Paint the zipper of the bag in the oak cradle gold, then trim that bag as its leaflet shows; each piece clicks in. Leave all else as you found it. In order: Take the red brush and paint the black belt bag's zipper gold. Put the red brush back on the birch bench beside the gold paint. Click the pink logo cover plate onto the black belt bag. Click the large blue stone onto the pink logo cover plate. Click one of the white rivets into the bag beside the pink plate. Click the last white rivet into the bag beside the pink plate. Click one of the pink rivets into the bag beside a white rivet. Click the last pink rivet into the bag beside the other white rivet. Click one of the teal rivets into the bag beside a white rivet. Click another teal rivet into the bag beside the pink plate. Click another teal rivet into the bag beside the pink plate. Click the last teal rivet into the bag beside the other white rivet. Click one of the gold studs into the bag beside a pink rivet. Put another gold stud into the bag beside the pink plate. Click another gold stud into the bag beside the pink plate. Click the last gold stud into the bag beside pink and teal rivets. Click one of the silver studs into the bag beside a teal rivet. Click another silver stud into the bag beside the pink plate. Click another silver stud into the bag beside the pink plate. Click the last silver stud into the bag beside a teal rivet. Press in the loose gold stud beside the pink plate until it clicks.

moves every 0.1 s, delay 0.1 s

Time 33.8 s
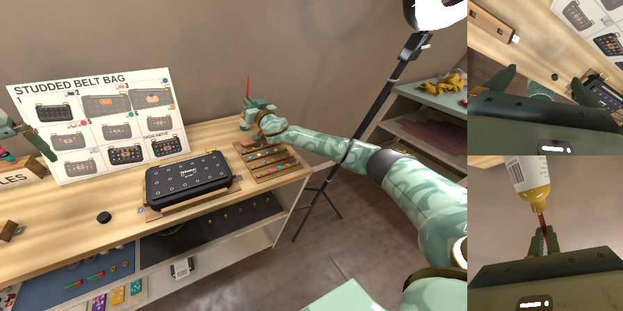C544 R513580408462496593407500462009e589575311 L386571305500600499574501568109e375537237

R500513499
R500501499
R501487499
R501473499
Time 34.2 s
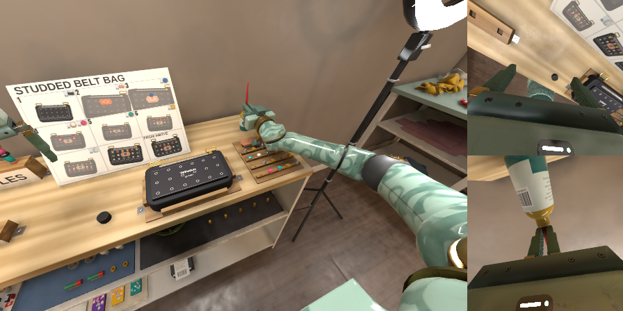C544 R513583408462497593407500462009e588577311 L386571305500600499574501568109e375537237

R500461499
R499456498
R495457493
R490463486
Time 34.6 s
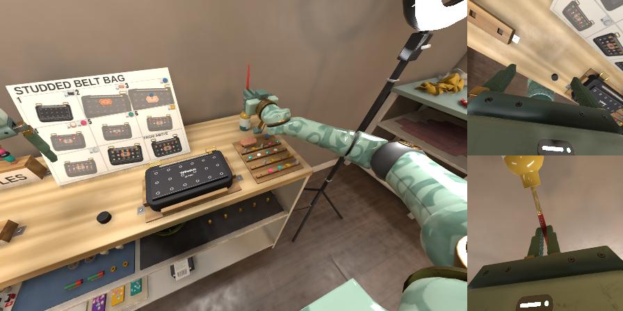C544 R513566408463497593407500463009e591569313 L386571305500600499574501568109e375537237

R482480473
R476495463e496502501
R472503458
R471505457500500500500
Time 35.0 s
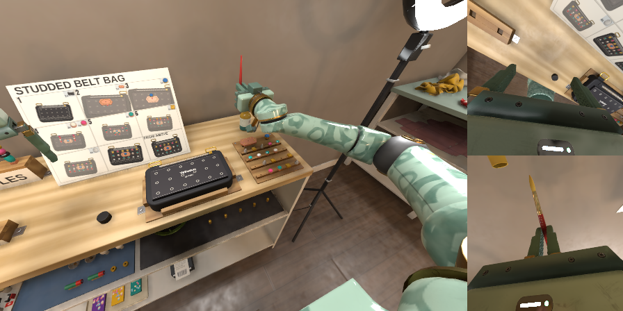C544 R504559395463497593407500463009e591566315 L386571305500600499574501568109e375538237

R472507457
R472507457
R472507458
R472507457
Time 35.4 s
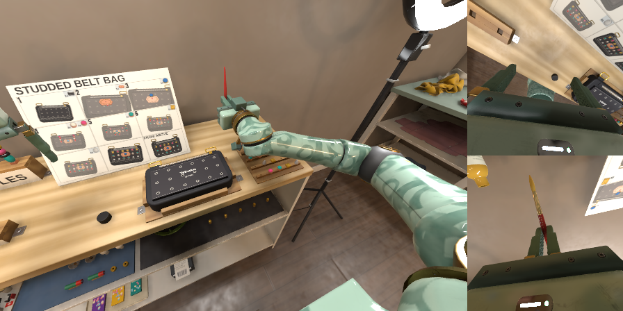C544 R492563376462497593407500462009e584573315 L386571305500600499574501568109e375538237

R472507457
R474508459
R478512466
R483516474
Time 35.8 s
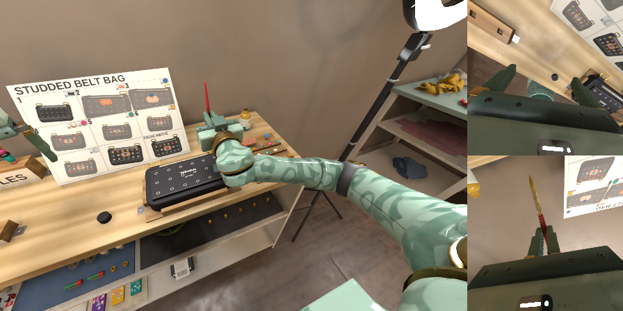C544 R480566358462497593407500462009e572584313 L386571305500600499574501568109e375538237

R491520486
R497523495
R500518499e503502498
R500511499
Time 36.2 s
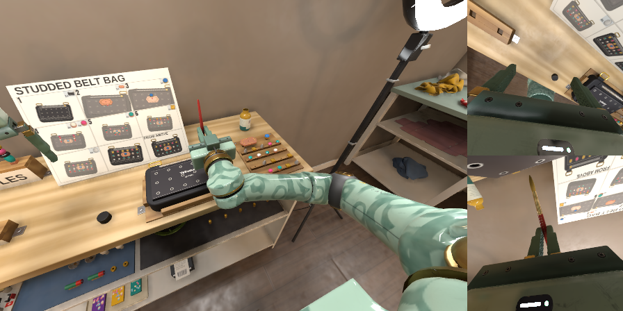C544 R476576353462497593407500462009e568590309 L386571305500600499574501568109e375538237

hold
hold
hold
R501501500
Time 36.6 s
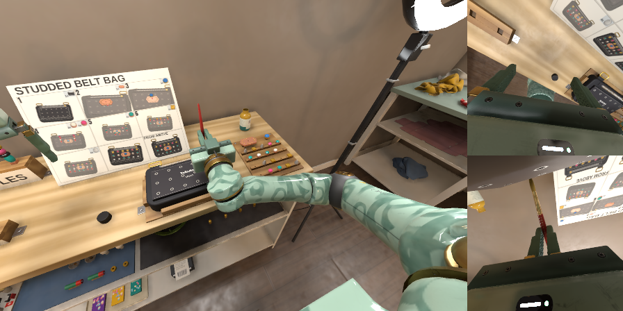C544 R476577353462496593407500462009e568590309 L386571305500600499574501568109e375538237

hold
R502500501
R503500501
R499500500
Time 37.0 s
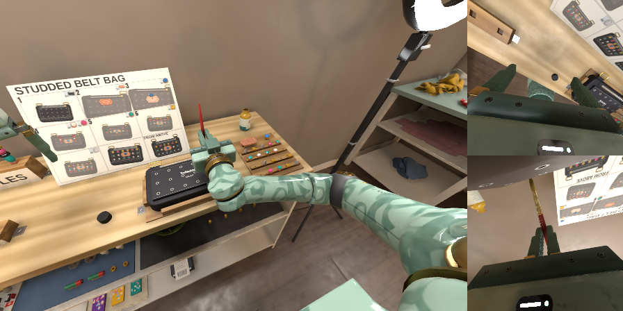C544 R477577353462496593407500462009e569590309 L386571305500600499574501568109e375538237

R494500497
R491500496
R490500496
R490500495
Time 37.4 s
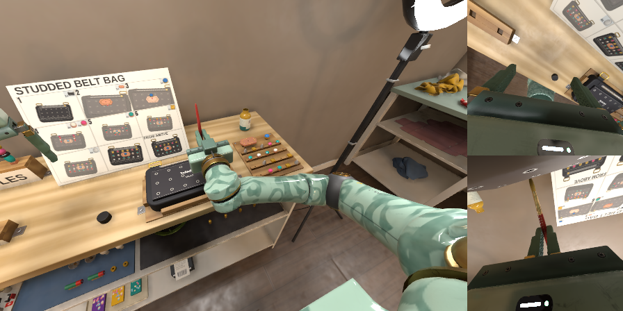C544 R474577352463496593407500463009e566590309 L386571305500600499574501568109e375538237

R491500495
R491500496
R491500496
R490500496
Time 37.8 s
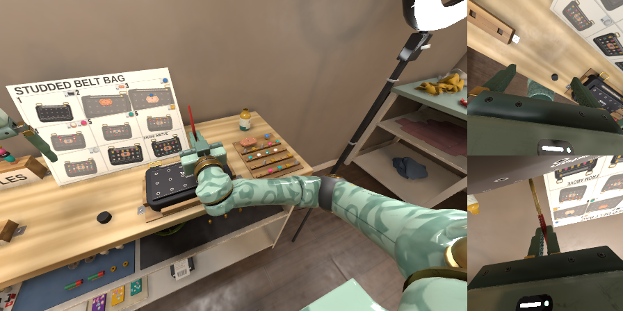C544 R470577350462497593407500462009e562592308 L386571305500600499574501568109e375538237

R491500496
R490501496
R491500496
R491500495
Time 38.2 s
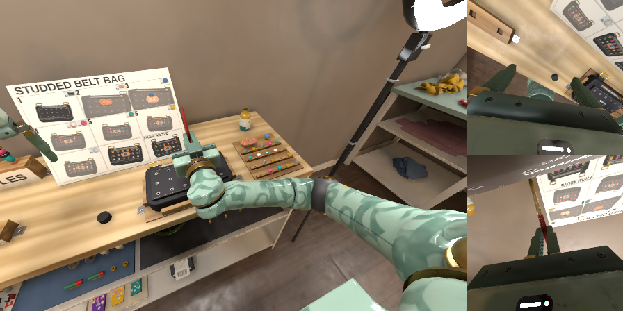C544 R465577348462496593407500462009e556593307 L386571305500600499574501568109e375538237

R491500496
R490500496
R490501496
R491501496
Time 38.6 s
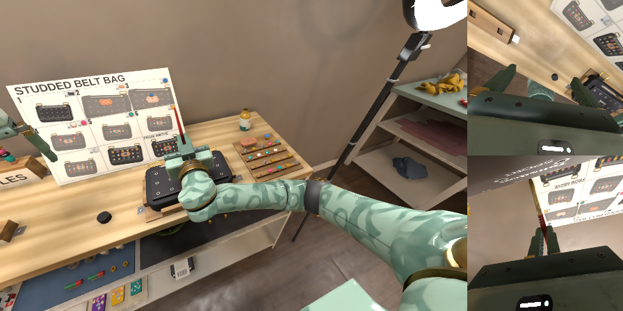C544 R462577347463496593407500463009e553593307 L386571305500600499574501568109e375538237

R491500495
R491500495
R490500496
R491500496
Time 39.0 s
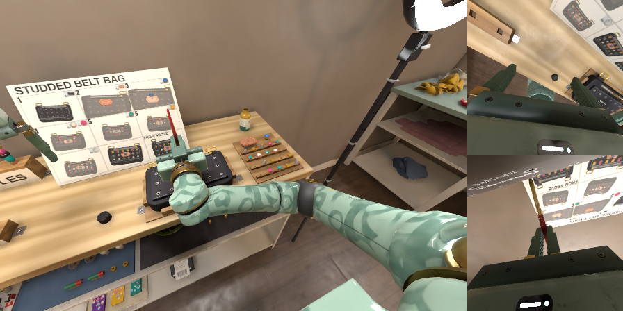C544 R457577345463496593407500463009e547594306 L386571305500600499574501568109e375538237

R491500496
R491500496
R490500495
R491500496
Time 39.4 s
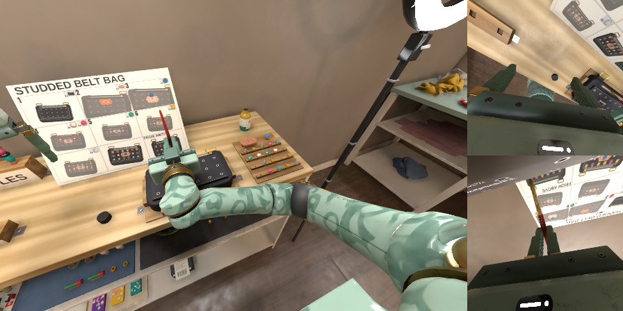C544 R453577343462496593407500462009e543594304 L386571305500600499574501568109e375538237

R491500496
R491500496e491497499
R491500495e491497499
R491500495
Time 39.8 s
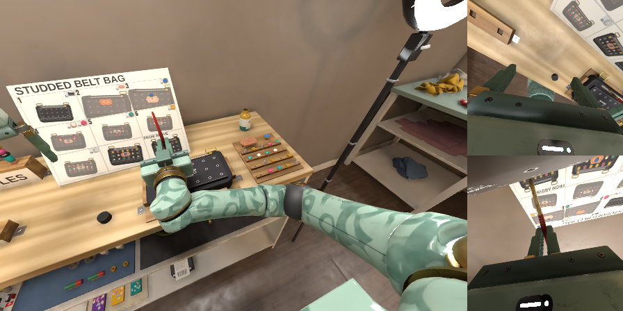C544 R449577342462496593407500462009e540594304 L386571305500600499574501568109e375538237

R491500496
R490500496
R490500496
R491500496
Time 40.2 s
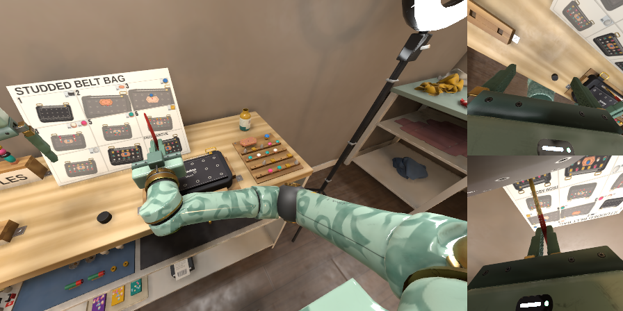C544 R445577340463496593407501463009e536594303 L386571305500600499574501568109e375538237

R492500496
R497500498
R503500501
hold
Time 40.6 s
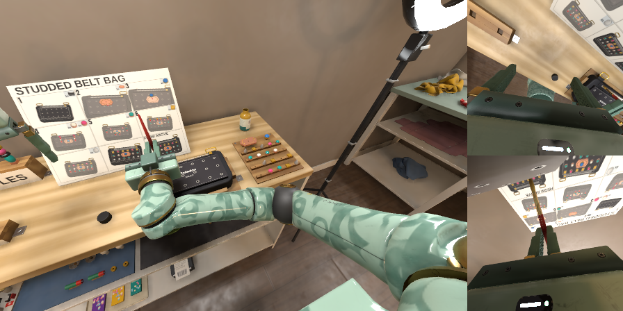C544 R443577339462496593407500462009e533593302 L386571305500600499574501568109e375538237

hold
R501500500
hold
R501498500
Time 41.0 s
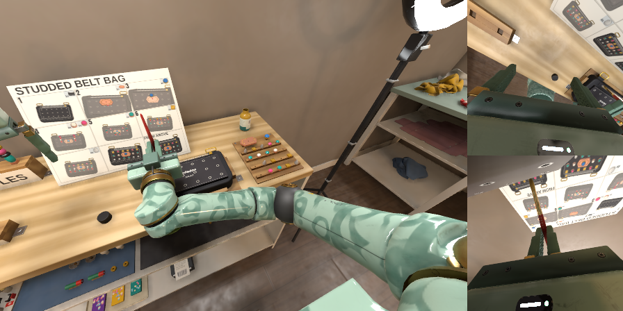C544 R444577340462496593407500462009e534593302 L386571305500600499574501568109e375538237

R501487500
R503475502
R512473510
R522477520
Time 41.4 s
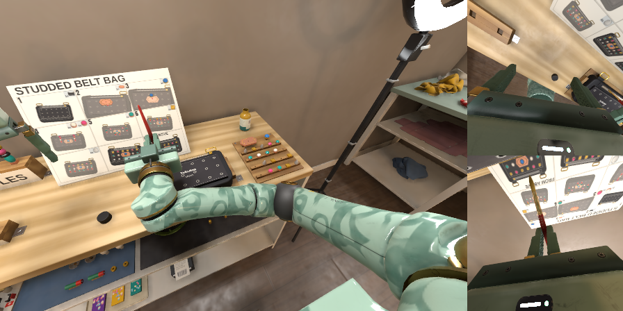C544 R445571341462497592407500462009e533592303 L386571305500600499574501568109e375538237

R531484530
R537491536e539488520
R538494537e543486519
R539494537e543485515
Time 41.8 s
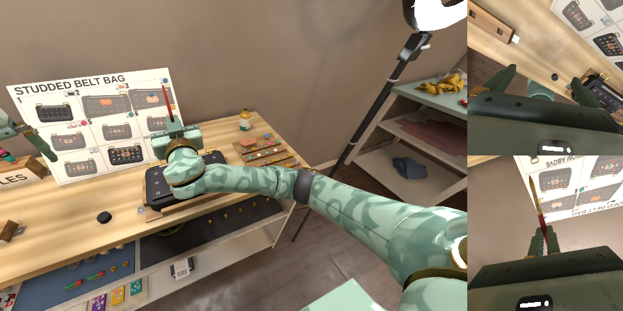C544 R459565355462497593407500462009e546588310 L386571305500600499574501568109e375538237

R539494537e543483511
R539494537
R538494536
R538494537
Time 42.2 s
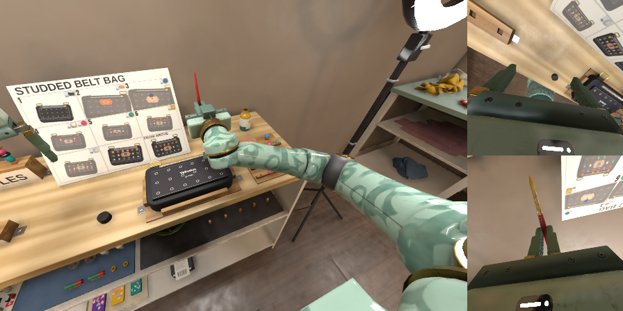C544 R476562371462497593407500462009e564581316 L386571305500600499574501568109e375538237

R539494538
R539494537
R539495536
R538496537
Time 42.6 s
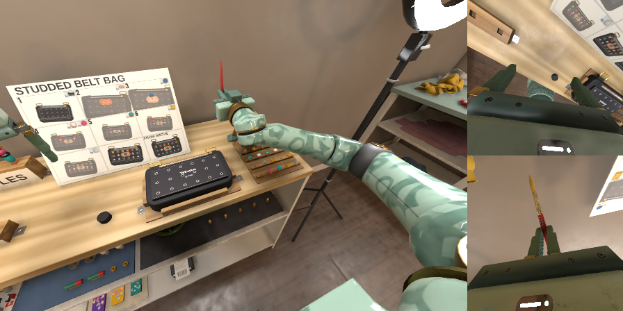C544 R495560390463497593407500463009e583571316 L386571305500600499574501568109e375538237

R538498537
R537501535
R531502529
R523502522
